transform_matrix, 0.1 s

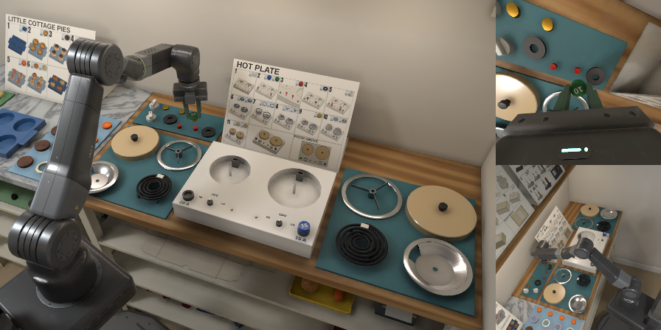R 706 150 93, 0 0 -100, 66 -75 0, 29. Base. Camera -101 -733 1019, 55 44 -71, 62 -79 -1
matrix: 0.749 0.663 0.004 0.706 0.663 -0.749 0.001 0.150 0.003 0.002 -1.000 0.093; gripper: 0.029
base: 0.000 0.000 0.000

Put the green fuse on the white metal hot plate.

matrix: 0.530 0.848 0.002 0.671 0.848 -0.530 0.001 0.120 0.002 0.001 -1.000 0.102; gripper: 0.020
